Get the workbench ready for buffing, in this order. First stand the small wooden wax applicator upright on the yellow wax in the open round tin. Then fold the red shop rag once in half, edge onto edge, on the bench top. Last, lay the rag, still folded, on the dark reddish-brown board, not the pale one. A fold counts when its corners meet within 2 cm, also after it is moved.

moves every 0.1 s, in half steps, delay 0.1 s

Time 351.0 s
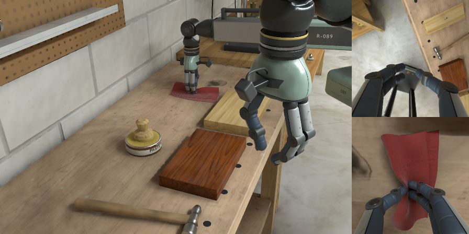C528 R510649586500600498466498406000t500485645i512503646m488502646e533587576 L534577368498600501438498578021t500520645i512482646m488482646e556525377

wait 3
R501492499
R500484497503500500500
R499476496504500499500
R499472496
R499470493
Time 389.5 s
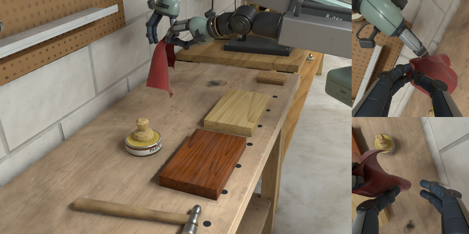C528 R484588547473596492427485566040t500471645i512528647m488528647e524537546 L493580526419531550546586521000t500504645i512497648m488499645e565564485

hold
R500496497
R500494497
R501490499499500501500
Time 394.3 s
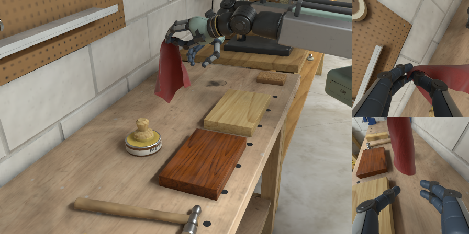C528 R515612562448562441424499565040t500471645i512528647m488528647e566575582 L494580527419531550546586521000t500504645i512497648m488499645e565564485

hold
hold
hold
hold
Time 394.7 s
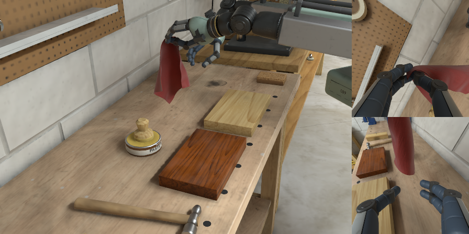C528 R515612562448562441424499565040t500471645i512528647m488528647e566575582 L494580527419531550546586521000t500504645i512497648m488499645e565564485

hold
hold
hold
L500498497504498496500
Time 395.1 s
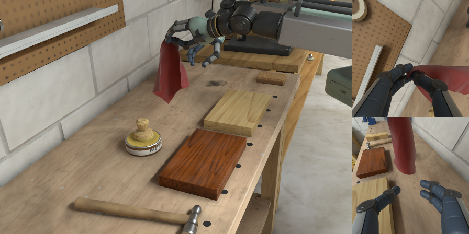C528 R515612562448562441424499565040t500471645i512528647m488528647e566575582 L494580527419531550546586521000t500504645i512497648m488499645e565564485

L500498497510496490500
L499498496517494486500
L497496497522492482500
L497496497525490479500
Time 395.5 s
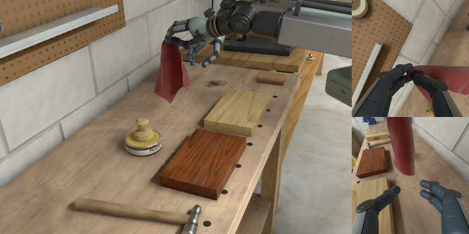C528 R515612562448562441424499565040t500471645i512528647m488528647e566575582 L493580526420532551550582527000t500504645i512497648m488499645e565563485

L497496497526490478500
L499498496526490478500
L499498496526490478500
L497498497526490478500
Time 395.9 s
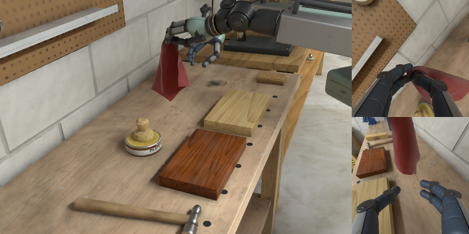C528 R515612562448562441424499565040t500471645i512528647m488528647e566575582 L493580526421535551558569542000t500504645i512497648m488499645e563562485

L497496497526490478500
L496496496526490478500
L497496494526490478500
L497498494526490478500
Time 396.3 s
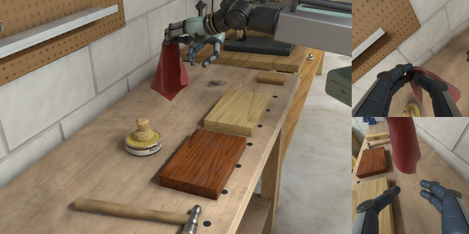C528 R515612562448562441424499565040t500471645i512528647m488528647e566575582 L492580526423537552563554556000t500504645i512497648m488499645e562560484

L497498497526490478500
L497498497526490478500
L497498497526490478500
L499498496526490478500
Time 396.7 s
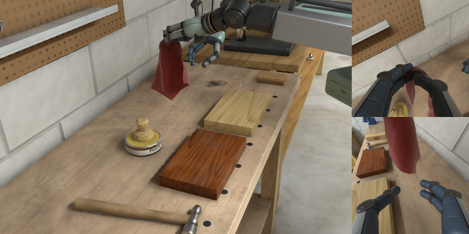C528 R515612562448562441424499565040t500471645i512528647m488528647e566575582 L492580526425539553566535567000t500504645i512497648m488499645e560559483

L499498496526490478500
L497498497525490479500
L497498497527490480500
L497498497527490480500
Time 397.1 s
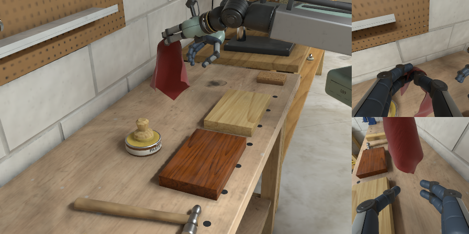C528 R515612562448562441424499565040t500471645i512528647m488528647e566575582 L491580526427541555565516575000t500504645i512497648m488499645e559559482

L499498496526490478500
L499498496526490478500
L496498496526490478500
L496498496526490478500
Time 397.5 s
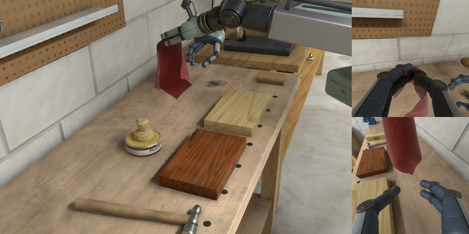C528 R515612562448562441424499565040t500471645i512528647m488528647e566575582 L491580526429541557560495579000t500504645i512497648m488499645e557559481

L497498497526490478500
L499496496526490478500
L499496496526490478500
L499498496525490479500
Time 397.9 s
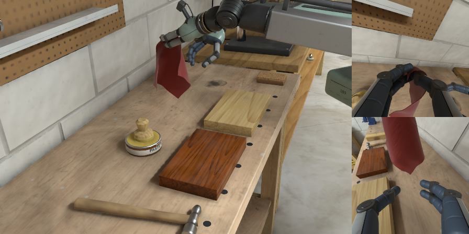C528 R515612562448562441424499565040t500471645i512528647m488528647e566575582 L490580525431541559553475581000t500504645i512497648m488499645e556558480

L497498497525490479500
L497500497520492484500
L497498497517494486500
L500498497
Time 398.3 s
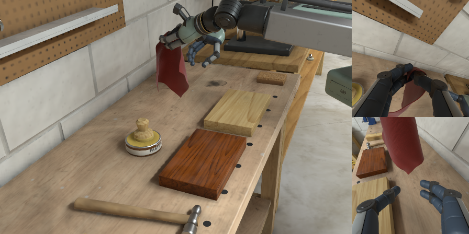C528 R515612562448562441424499565040t500471645i512528647m488528647e566575582 L490580525432541561545458579000t500504645i512497648m488499645e554559479

L500498497504498496500
hold
hold
hold
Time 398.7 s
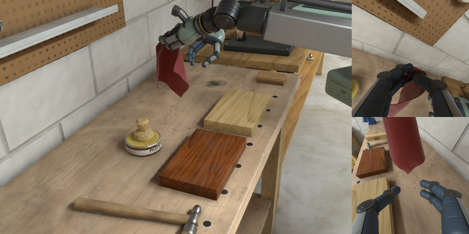C528 R515612562448562441424499565040t500471645i512528647m488528647e566575582 L490580525432541561543454578000t500504645i512497648m488499645e554559479

hold
hold
hold
hold
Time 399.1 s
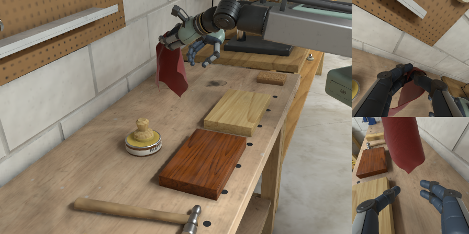C528 R515612562448562441424499565040t500471645i512528647m488528647e566575582 L490580525432541561543454578000t500504645i512497648m488499645e554559479

hold
hold
hold
hold
